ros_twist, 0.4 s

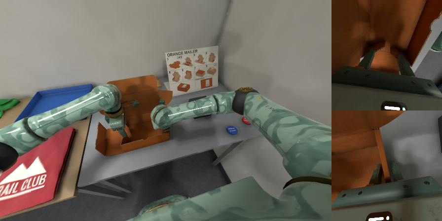R 484 -111 29, 41 -15 -90, 1 -99 17, 27. L 477 96 88, 1 0 -100, -100 2 -1, 64. Base. Head -16 49. Camera 147 -21 549, 63 -18 -76, -27 -96 0

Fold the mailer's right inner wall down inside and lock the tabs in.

right_twist: {linear: {x: 0.001, y: -0.010, z: 0.016}, angular: {x: 0.00, y: 0.00, z: 0.00}}
right_gripper: {position: 0.026}
left_twist: {linear: {x: 0.000, y: 0.000, z: 0.000}, angular: {x: 0.00, y: 0.00, z: 0.00}}
left_gripper: {position: 0.065}
cmd_vel: {linear: {x: 0.000, y: 0.000}, angular: {z: 0.002}}
head: {pan: 0.00, tilt: 0.00}
